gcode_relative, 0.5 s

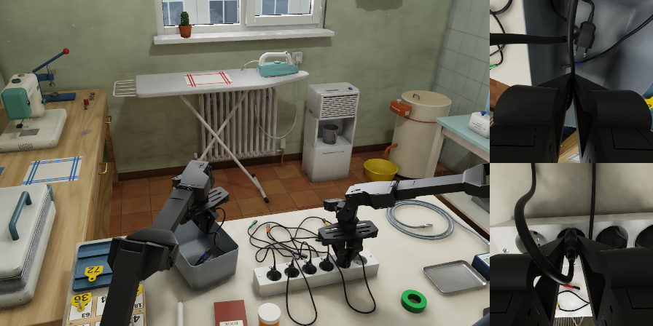R 379 -165 49, -1 1 -100, 7 100 1, 13. L 552 167 100, 8 -4 -100, -35 94 -7, 0. Camera -299 346 789, 83 -28 -48, -32 -95 1

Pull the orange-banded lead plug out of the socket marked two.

T1 G91 G1 X0.0 Y0.0 Z0.0 A0.0 B0.0 C0.0 S3.2
T2 G91 G1 X19.9 Y16.8 Z-30.5 A-2.5 B4.1 C59.4 S0.0
